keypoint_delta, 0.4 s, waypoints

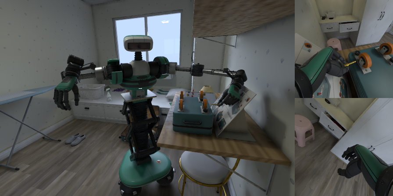R -362 219 622, 1 100 0, -19 0 -98, 42, tips 15 18 125, 21 75 125, 4 76 125, -12 76 122, -28 78 109. L 418 306 787, -57 81 14, 23 -1 97, 2, tips 17 -34 124, 16 -57 126, 6 -45 63, -10 -43 56, -22 -42 51. Base. Camera 1336, -1 30 95, 100 4 0

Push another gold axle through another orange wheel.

R500500501500500503499500495t500500499i500500500m500500500r500500500l500500500 L499502499498498497500498505t502485495i503515494m500500501r500500500l500500500 B500500500
